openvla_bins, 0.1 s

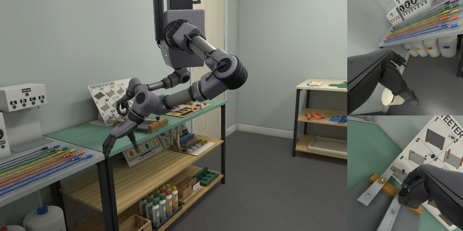R -337 -13 1905, 5 96 26, -92 -6 39, 26, tips 15 26 124, 22 66 125, 5 68 125, -12 41 59, -27 38 54. L -196 140 1090, 4 96 26, 98 -9 15, 96, tips 15 12 123, 26 -105 124, 5 -106 125, -16 -106 122, -40 -102 103. Base. Camera 541, -4 -97 -26

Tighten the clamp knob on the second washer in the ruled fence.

128 128 127 126 90 118 73 128 128 128 128 128 128 128 128 128 128 127 129 128 127 130 128 128 128 128 128 128 255 128 128 128 128 128 128 128 128 128 128 128 128 128 128 128 128 128 128
